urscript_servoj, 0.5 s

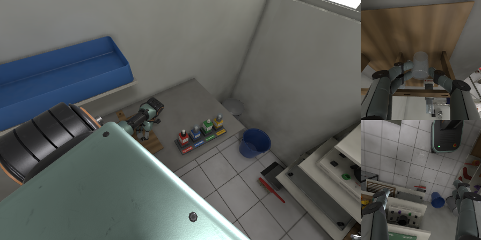R joints -6 77 124 76 -93 -57, 375 -404 368, 0 0 -100, 0 100 0, 126, tips 0 -75 146, 12 74 147, -12 74 147. L joints -1 30 76 16 -103 60, 291 498 97, -45 20 -87, -39 -92 -1, 29, tips 0 23 145, 12 -23 146, -12 -23 147. Torso joints 924. Base. Head 40 55. Camera 108 46 875, 44 37 -82, 64 -77 0
servoj([-0.1008, 1.3357, 2.1575, 1.3203, -1.6159, -1.0017]) # right
rq_move(0) # right
set_thumb([0.000, -0.075, 0.146]) # right
set_index([0.012, 0.074, 0.147]) # right
set_middle([-0.012, 0.074, 0.147]) # right
servoj([-0.0138, 0.5255, 1.3319, 0.2761, -1.7928, 1.0464]) # left
rq_move(197) # left
set_thumb([0.000, 0.023, 0.145]) # left
set_index([0.012, -0.023, 0.146]) # left
set_middle([-0.012, -0.023, 0.147]) # left
set_torso([0.924])
set_base([0.000, 0.000, 0.0000])
set_head([0.6962, 0.9613])

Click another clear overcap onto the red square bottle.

servoj([-0.0982, 1.3312, 2.1574, 1.3181, -1.6202, -1.0024]) # right
servoj([-0.1087, 0.4827, 1.7897, 0.2487, -1.8257, 0.4519]) # left
rq_move(226) # left
set_thumb([0.000, 0.005, 0.138]) # left
set_index([0.012, -0.008, 0.142]) # left
set_middle([-0.012, -0.007, 0.142]) # left
set_base([0.000, 0.000, 0.0001])
set_head([0.6938, 0.9614])
